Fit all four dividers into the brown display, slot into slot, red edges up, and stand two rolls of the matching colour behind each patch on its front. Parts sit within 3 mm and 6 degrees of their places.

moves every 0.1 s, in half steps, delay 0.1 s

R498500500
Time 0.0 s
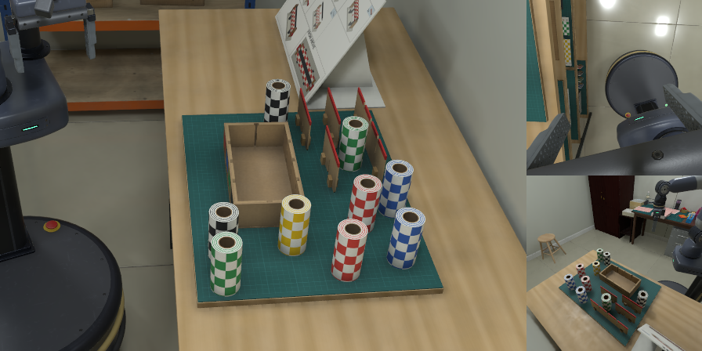C540 R420681538499600500410499456110e362604596

R504496500498494498500
R512492498496482498500
R526484496492466496500
R540476494490448492500
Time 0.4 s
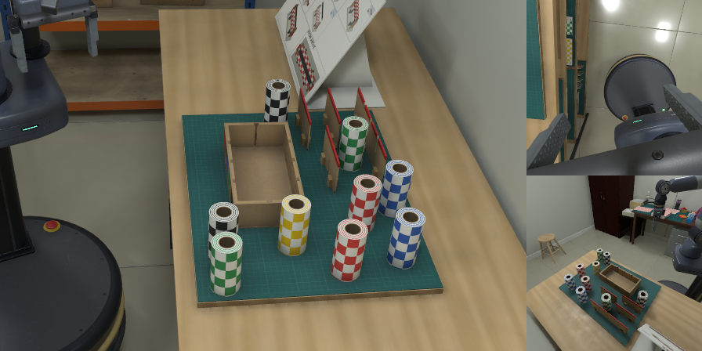C540 R424680538501600497417499444110e362604596

R548470496488436488500
R552468496488432486500
R556466496490430484500
R558466496492428482500
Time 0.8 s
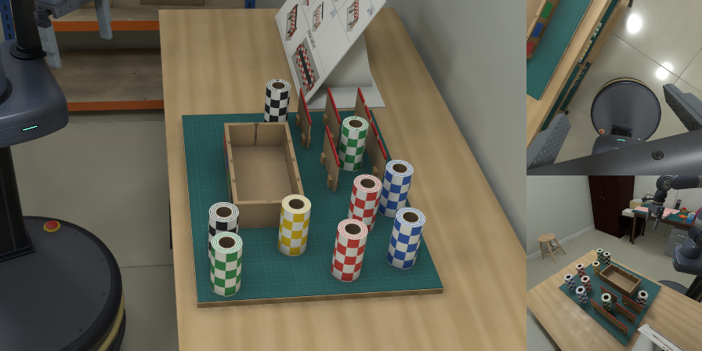C540 R435673537514599492455500411110e363604595

R556466498494428480500
R550468500496432482500
R540476500498446486500
R530482500500462490500
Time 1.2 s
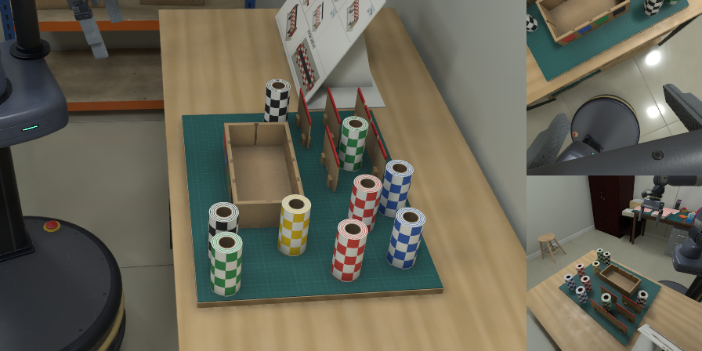C540 R445667537527596499498500400110e365604593

R516490500502478494500
hold
R498498500
hold
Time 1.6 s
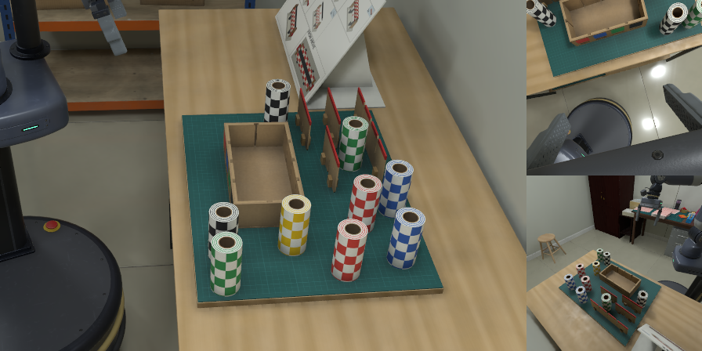C540 R449665537531595504512500401110e368605590

hold
hold
hold
R496498500
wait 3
B503500502
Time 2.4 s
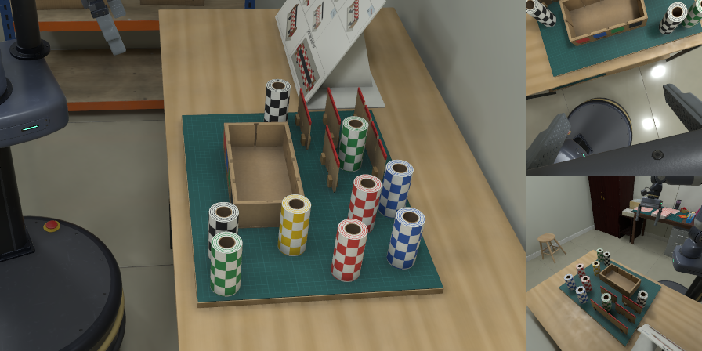C540 R448665537531595504512500401110e368605591

B511498508
B522497516
B533496525
B543495532
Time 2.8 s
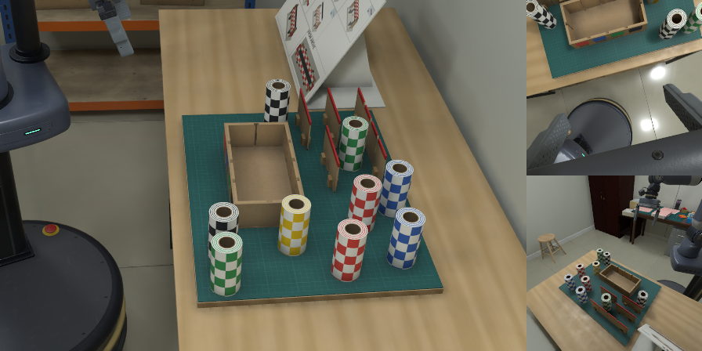C540 R454665534531595505516500401110e372605583

B550494537
B557493543
B562493547
B565493549
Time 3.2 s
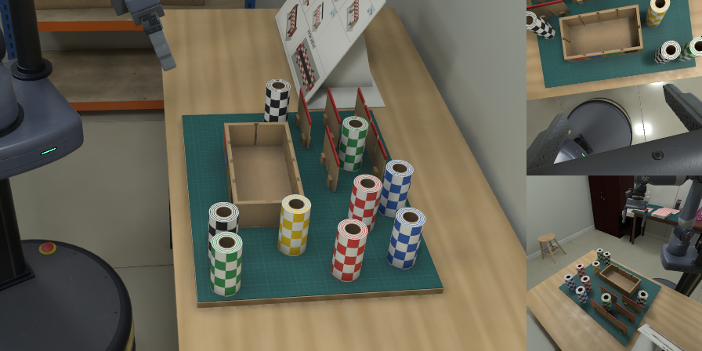C540 R472665524530595509529500404110e384605563

B567493550
B565493549
B563493547
B559494544
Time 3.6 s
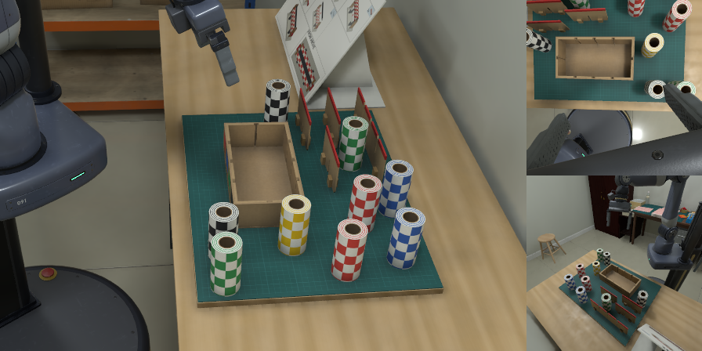C540 R492665517528595513541500409110e397605546

B552494539
B544495533
B535495527
B524497518
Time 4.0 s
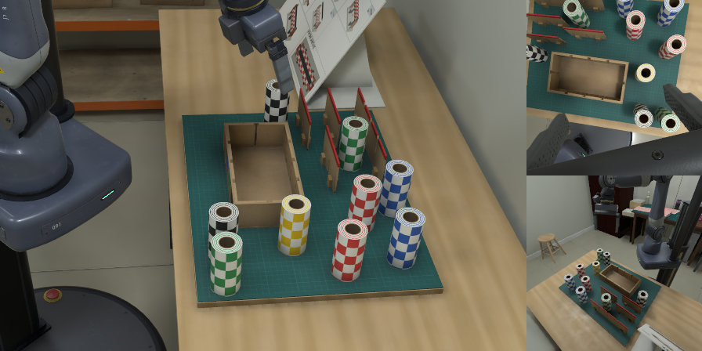C540 R511665512526595516552501414110e415605528

B513498510
hold
hold
hold
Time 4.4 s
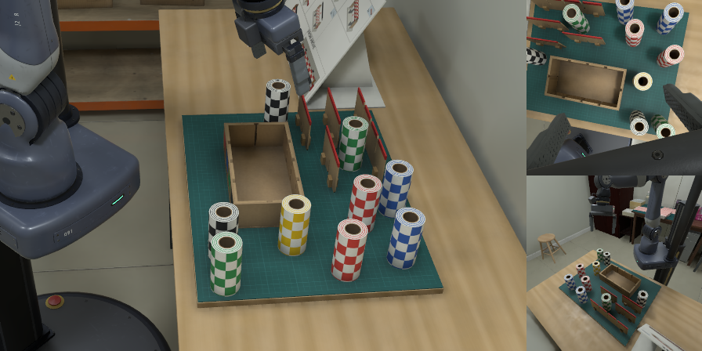C540 R513665512526595517553500415110e418605526

hold
R508510512500494502460
R520524528498486504460
R538544548496474504460
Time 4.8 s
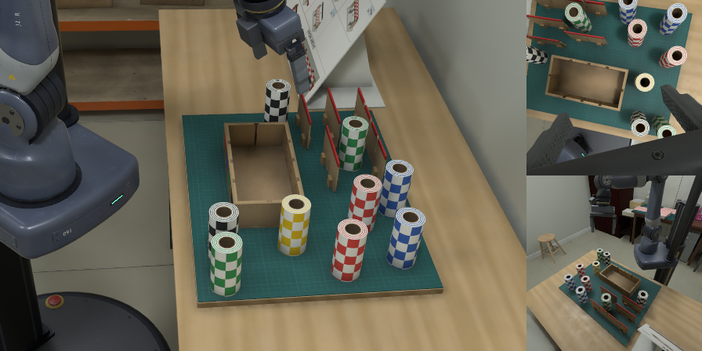C540 R516667515524596517557501418096e421605526

R552558566494466506460
R560568576492462508460
R564570578492460508460
R564572580492458506460
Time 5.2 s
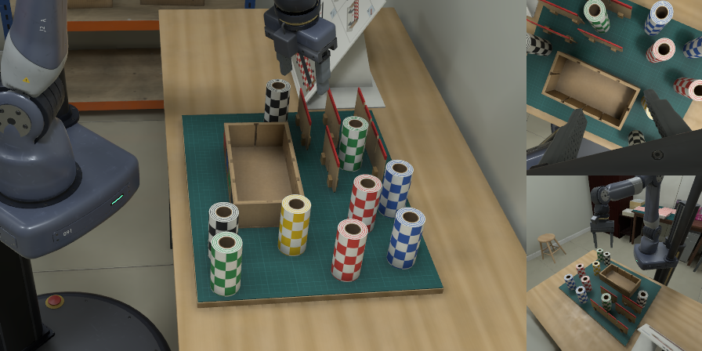C540 R529682531513598517578501437060e439610527

R562570578490458504460
R562570578490458504465
R564570578490458504500
R564570574490460502500
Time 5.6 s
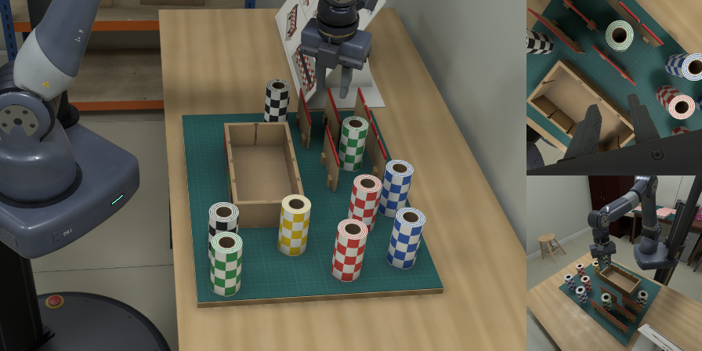C540 R542696546505599513592501461028e454617532

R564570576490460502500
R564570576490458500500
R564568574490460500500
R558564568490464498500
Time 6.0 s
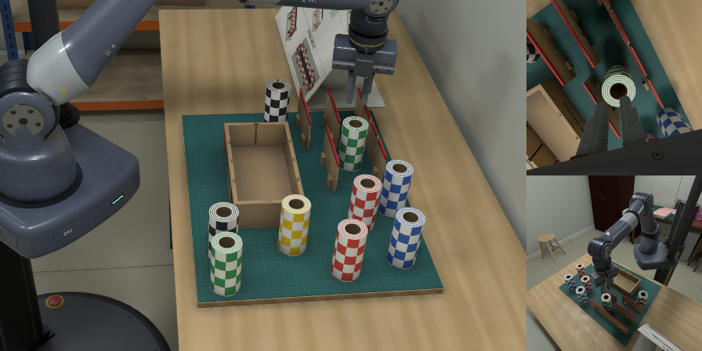C540 R558713565499600504600501495016e477638544

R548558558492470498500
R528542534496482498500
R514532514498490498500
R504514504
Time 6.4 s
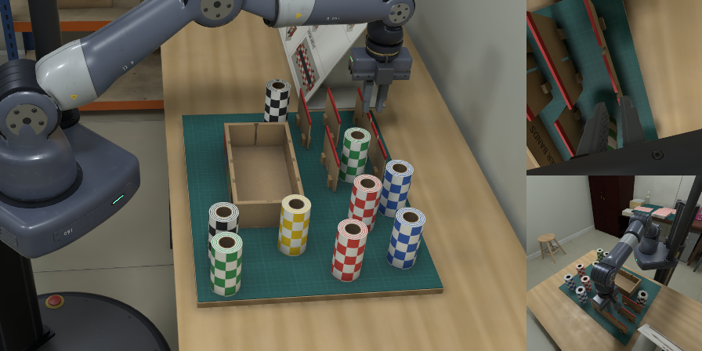C540 R566723573500600500599500511016e485652551

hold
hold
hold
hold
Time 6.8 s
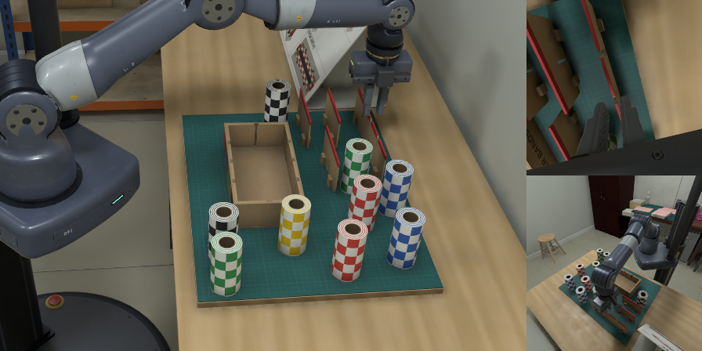C540 R566724573500600500599500511016e485652551

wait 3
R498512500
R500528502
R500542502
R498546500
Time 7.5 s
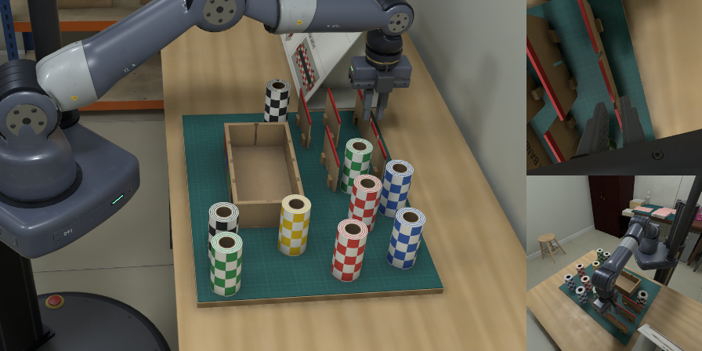C540 R566730574500600500599500511016e486654551

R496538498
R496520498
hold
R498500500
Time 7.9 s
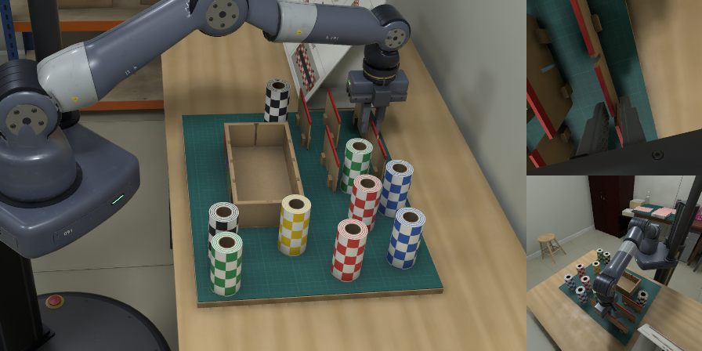C540 R566735574500600500599500511016e487656552

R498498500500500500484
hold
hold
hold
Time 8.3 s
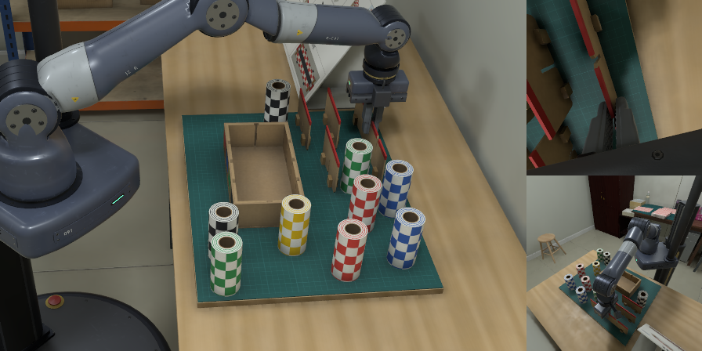C540 R566735574500600500599500511003e487656552

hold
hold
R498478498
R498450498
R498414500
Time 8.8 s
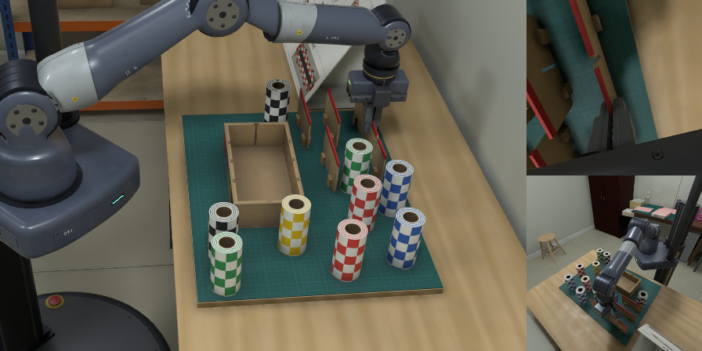C540 R566733573500600500599500511002e486654551

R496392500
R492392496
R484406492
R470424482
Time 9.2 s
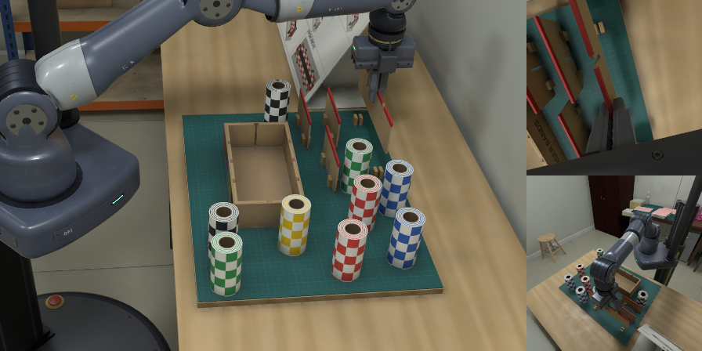C540 R565711573500600500599500511002e483648550

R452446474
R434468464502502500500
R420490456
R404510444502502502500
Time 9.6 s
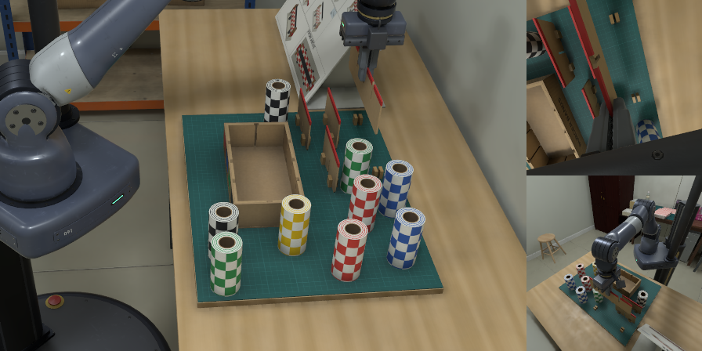C540 R554701567500600501599500511002e470631545

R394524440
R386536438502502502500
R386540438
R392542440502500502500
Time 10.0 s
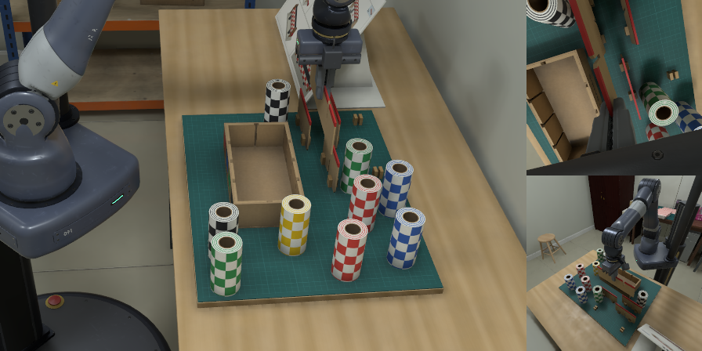C540 R531708554500600503600500509002e452616537

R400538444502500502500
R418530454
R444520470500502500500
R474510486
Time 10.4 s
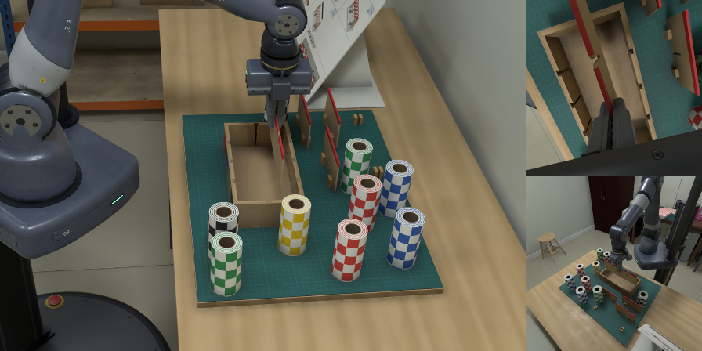C540 R514715544500600504600500509002e443611533

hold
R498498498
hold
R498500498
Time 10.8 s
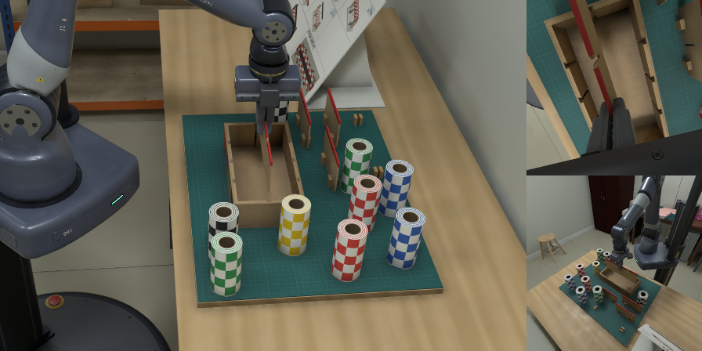C540 R511716543500600504600500509002e441611533

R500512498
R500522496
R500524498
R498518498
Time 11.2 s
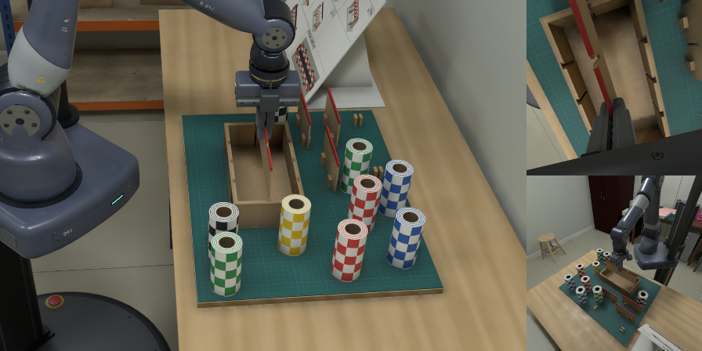C540 R511720542499600504600500509002e443611533

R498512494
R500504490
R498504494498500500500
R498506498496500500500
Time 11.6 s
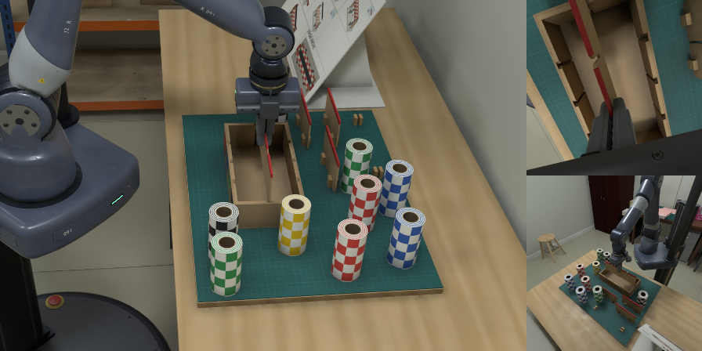C540 R511722541500600503600500509002e445612533

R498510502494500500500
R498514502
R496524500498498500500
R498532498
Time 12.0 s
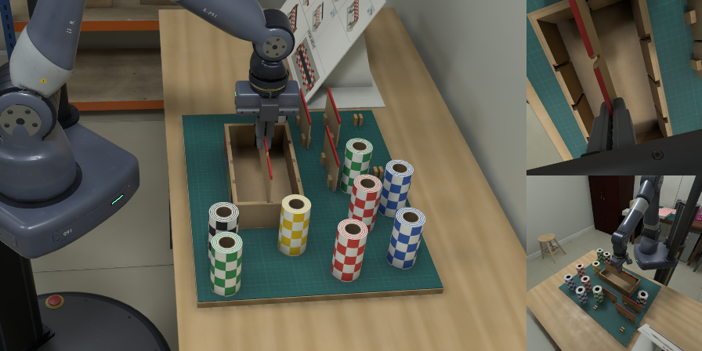C540 R511726542499600500600501509002e447613534

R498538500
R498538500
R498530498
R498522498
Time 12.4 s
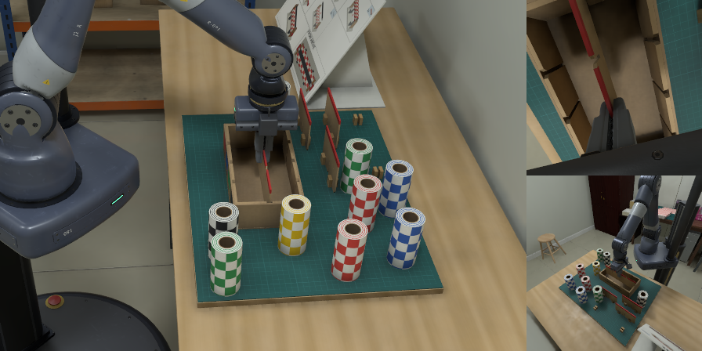C540 R511733542499600500600501510002e452616535

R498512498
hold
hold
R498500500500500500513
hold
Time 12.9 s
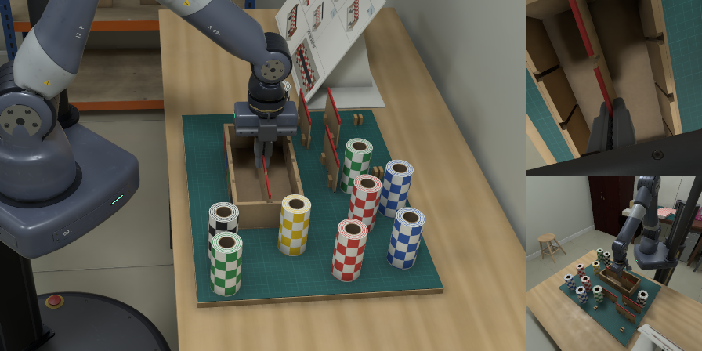C540 R511735542499600500600501510002e453616535

hold
hold
R498496498
hold
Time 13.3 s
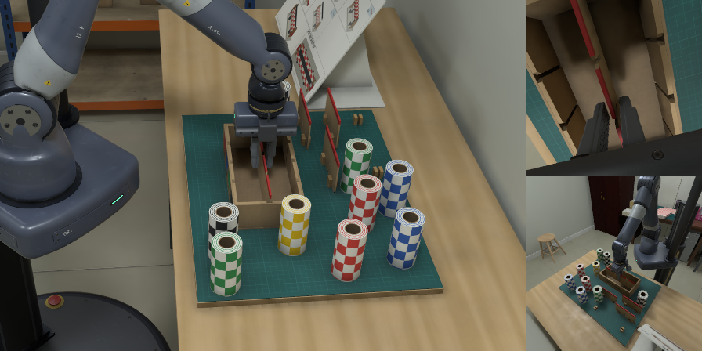C540 R511735542499600500600501510015e453616535

R498488498
R498474498
R500452502
R504434508
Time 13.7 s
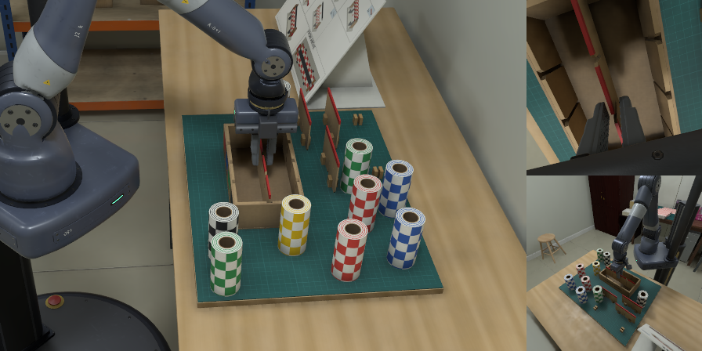C540 R511732542499600500600501510015e451615534

R510430520
R518442532
R528462550
R538482566
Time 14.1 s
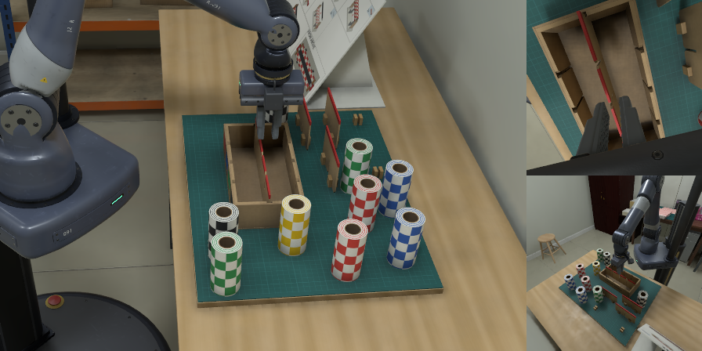C540 R514718547500600500600500509015e446613536

R546500578500498500500
R552516588
R552526592
R552528592
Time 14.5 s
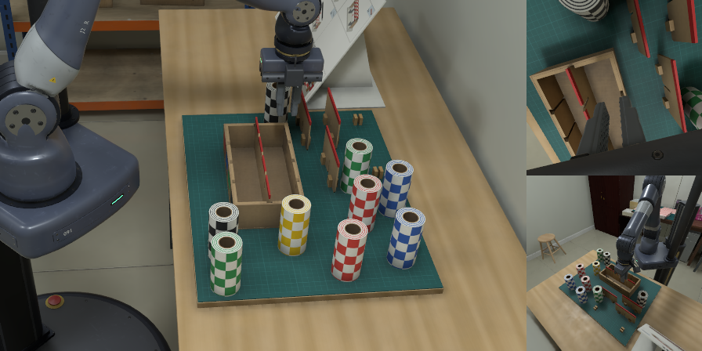C540 R525719565499600499599501510015e457620545

R540522574502498498500
R528516554
R516508530
R506502510
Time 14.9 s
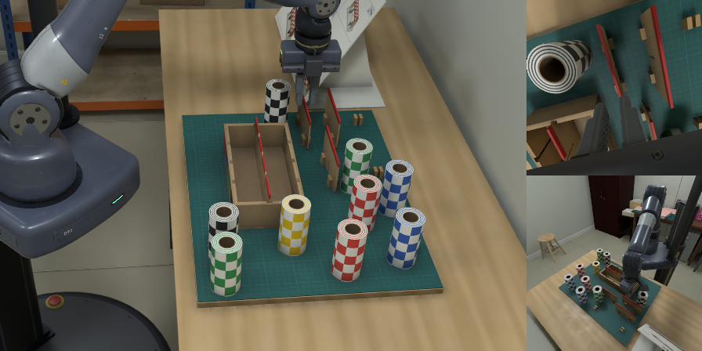C540 R533724580500600500599500511015e464627552

hold
R498498498
hold
R498506498
R498522498
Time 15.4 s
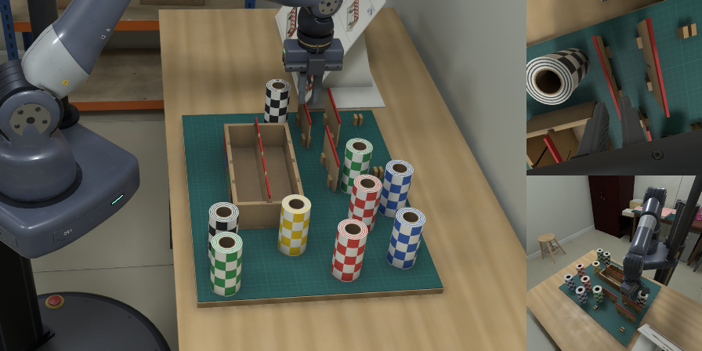C540 R534724581500600500599500511015e464627552

R498538498
R498546498
R498542498
R498528498
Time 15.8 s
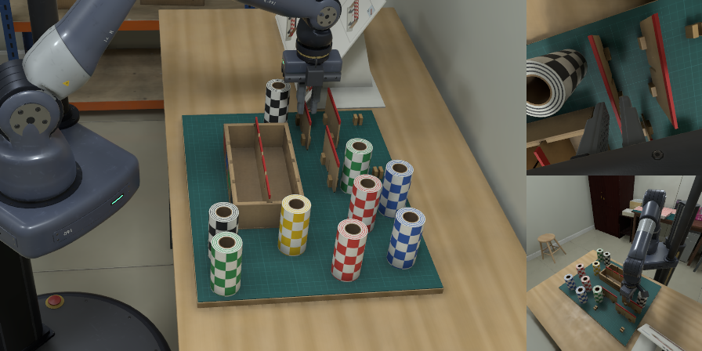C540 R534733580500600500599500511015e467631553

R498514498
R498506500
hold
hold
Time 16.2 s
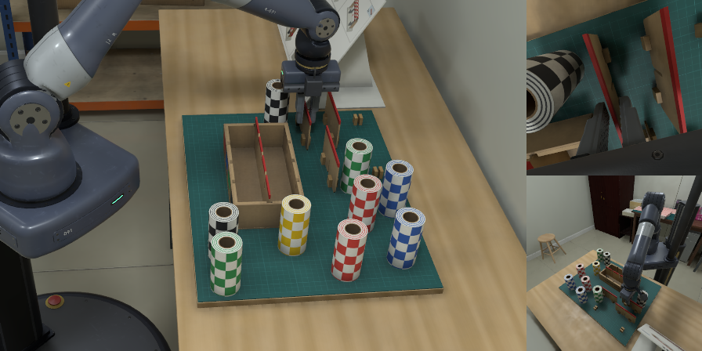C540 R534736580500600500599500511015e468631554

R498496498500500500485
hold
hold
hold
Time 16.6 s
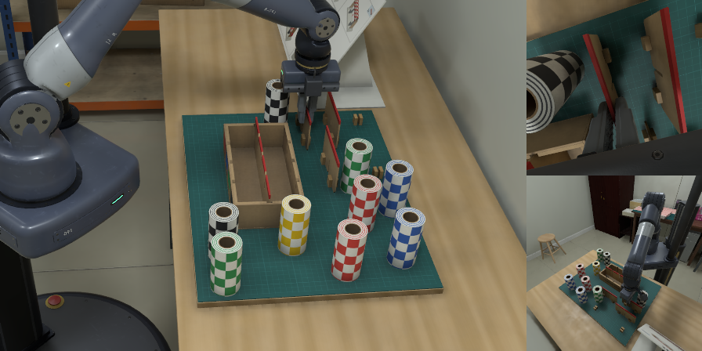C540 R534736580500600500599500511003e468631554

R498500500
hold
hold
hold
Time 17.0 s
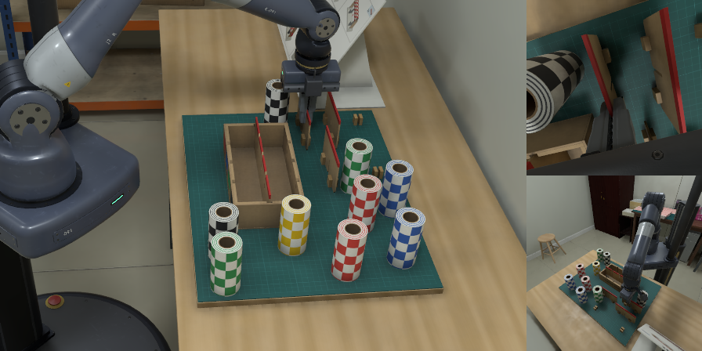C540 R534736580500600500599500511002e468631554

hold
hold
hold
R498478498
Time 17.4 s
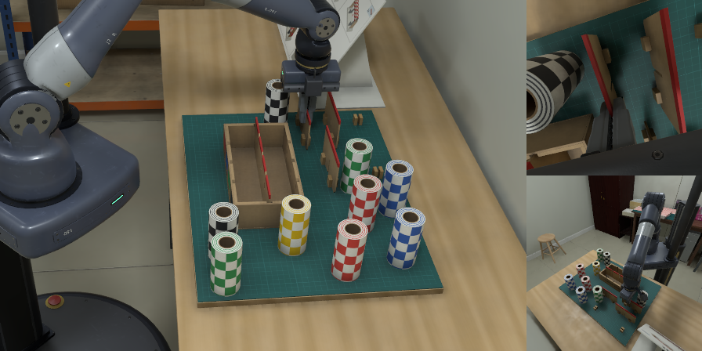C540 R534736580500600500599500511002e468631554

R498454498
R494430496500506500500
R490420492500514500500
R482424484502526500500
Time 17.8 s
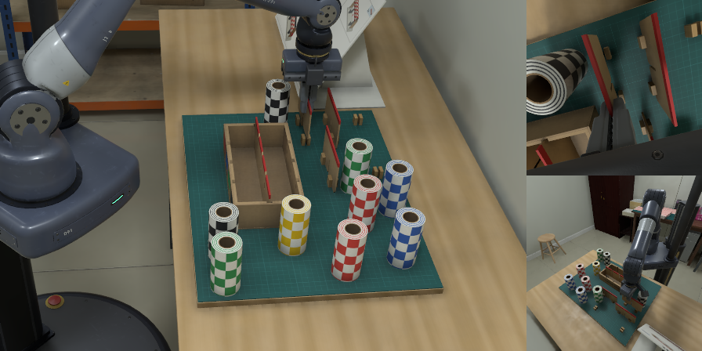C540 R534727580500600500600500509002e465628552

R474436478502540500500
R464452470502554500500
R456468464504566500500
R450484458504576500500
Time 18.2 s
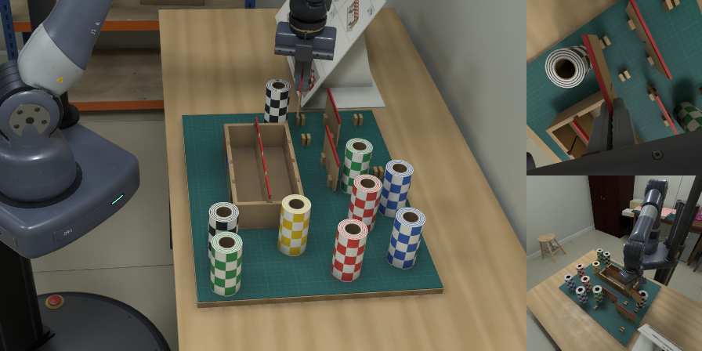C540 R527712575501600502597500474002e453618546

R444494454504584500500
R442502452504588498500
R444506452502588498500
R446506452502586498500
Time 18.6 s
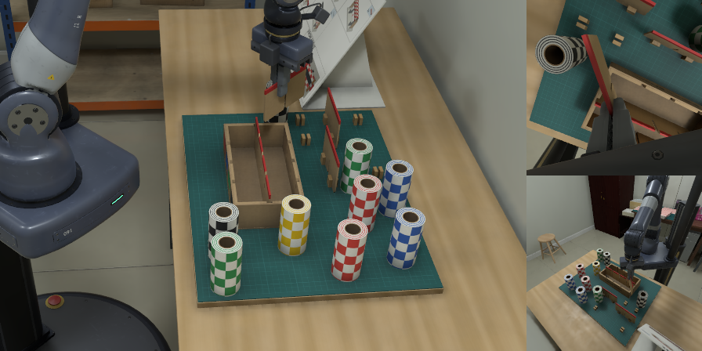C540 R515712565504600503563500422002e442611540

R448506454502580496500
R460504466500560498500
R474504476500540498500
R486502488500522500500
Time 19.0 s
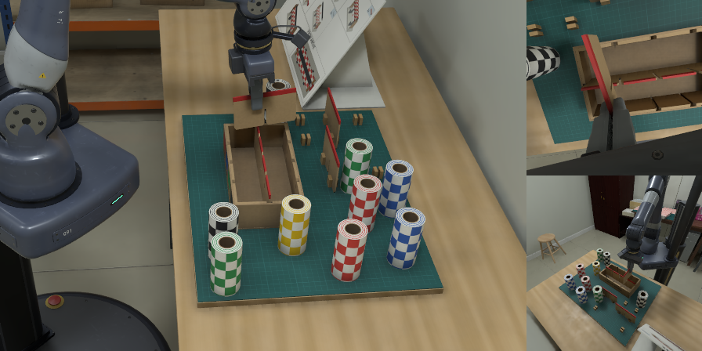C540 R506713557508600501515500401002e433608536

hold
hold
R498500498
hold
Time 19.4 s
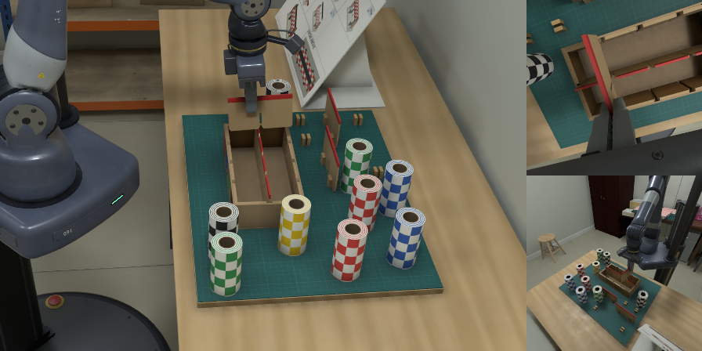C540 R505713556508600501509500400002e433608536

R498510496
R498522496
R498528496
R500526498
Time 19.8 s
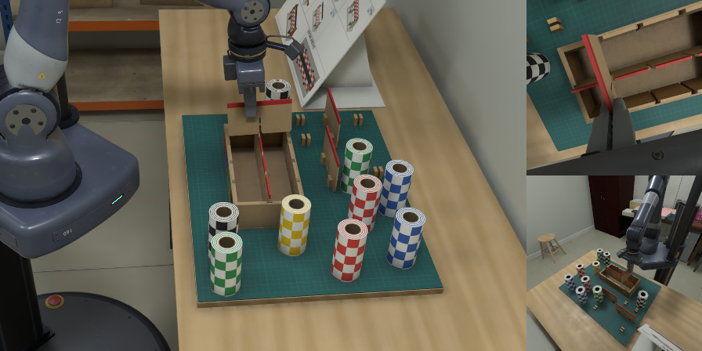C540 R505717555508600501509500400002e435609537

R500524498
R498520498500500498500
R494512498
R492504500500500500500
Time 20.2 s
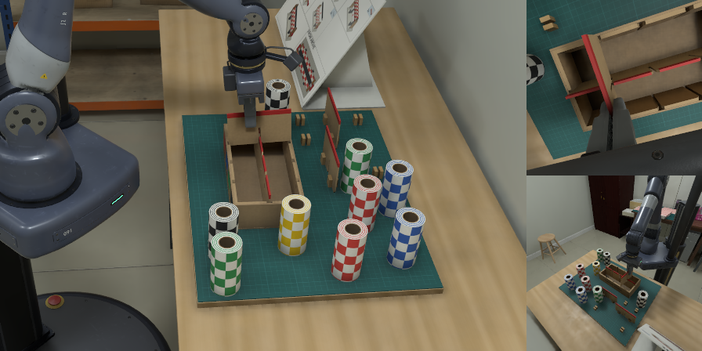C540 R505722555508600500509500400002e437609538

R494502500500500506500
R498504498500500510500
R502508498500500510500
R502512498498500510500
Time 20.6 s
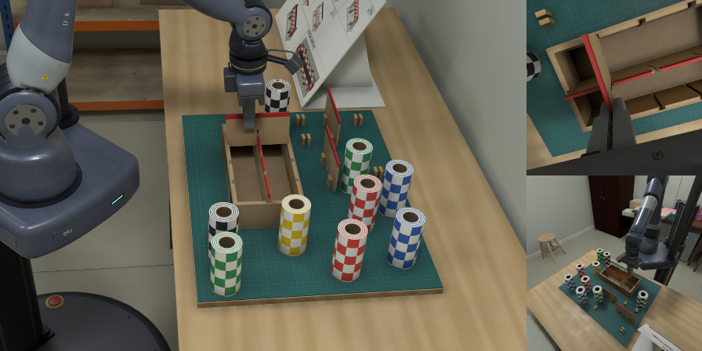C540 R504723555503600501510500400002e440610538

R500524498
R500534498
R498538498
R498538498
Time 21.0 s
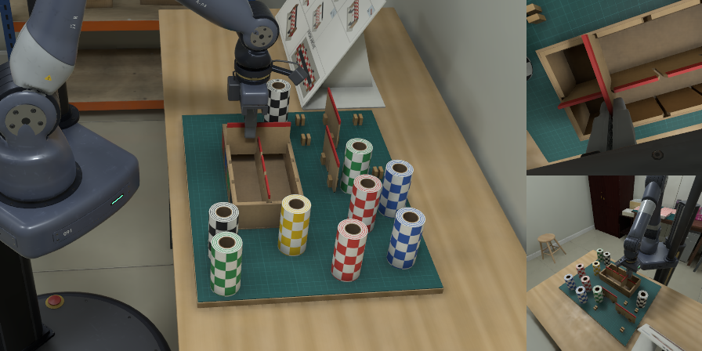C540 R505730555500600499509499400002e446613540

R498532500
R498522500
R498512500
hold
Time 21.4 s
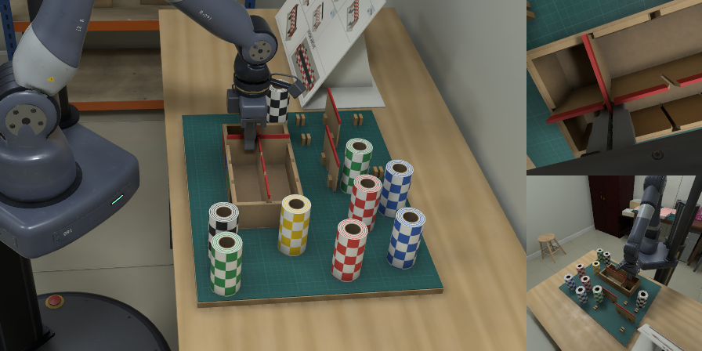C540 R505735555500600499509499400002e449615541

hold
R498498498
hold
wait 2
R498500500500500500514
